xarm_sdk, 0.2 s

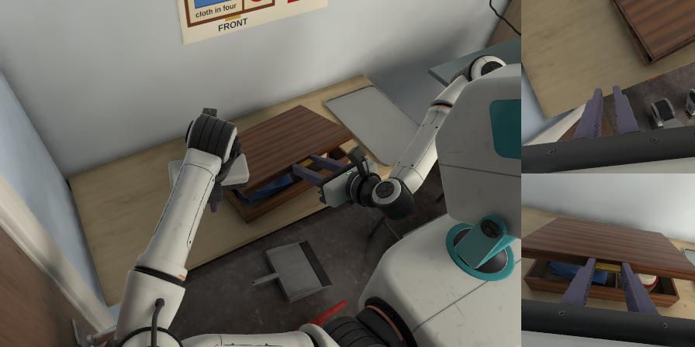R 454 49 944, 88 10 -47, 11 -99 0, 44. L 425 318 993, 25 2 -97, -25 -97 -8, 19. Base. Camera -22 452 1652, 55 -32 -77, -48 -88 2
right.set_servo_cartesian([454.0, 49.0, 944.2, -179.9, -61.7, 6.1])
right.set_gripper_position(292)
left.set_servo_cartesian([424.9, 317.8, 993.3, -175.0, -14.0, -15.6])
left.set_gripper_position(124)
base.move(0.0, 0.0, 0.0)

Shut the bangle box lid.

right.set_servo_cartesian([446.2, 46.6, 916.2, -179.9, -61.5, 6.1])
right.set_gripper_position(225)
left.set_servo_cartesian([425.0, 317.5, 993.2, -175.0, -13.9, -15.6])
